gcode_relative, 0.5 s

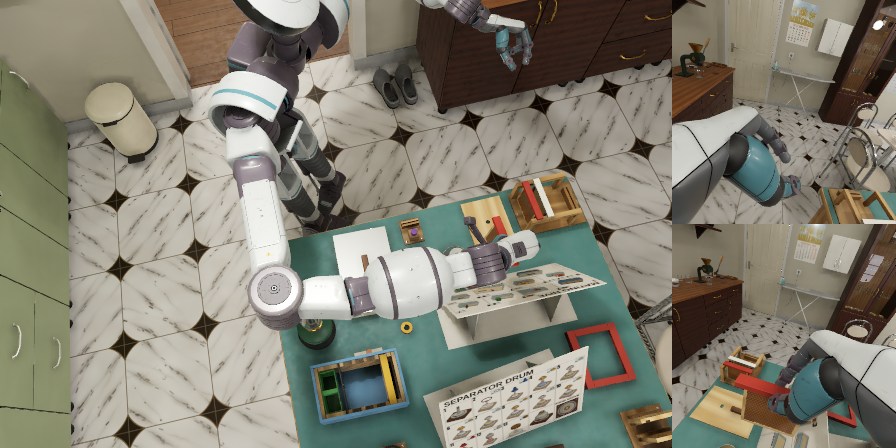R 713 -264 395, -12 32 -94, 86 51 6, 0, tips 31 43 154, 31 78 158, 8 43 95. L 620 372 339, 50 -49 -71, -71 -70 -2, 6, tips 29 -36 154, 30 -81 155, 7 -43 95. Base. Camera 538 -828 1661, -19 35 -92, 94 33 -7

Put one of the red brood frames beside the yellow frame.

T1 G91 G1 X-53.7 Y-101.4 Z8.2 A-0.3 B-1.0 C-0.9 S0.0
T2 G91 G1 X0.0 Y0.0 Z0.0 A0.0 B0.0 C0.0 S5.8
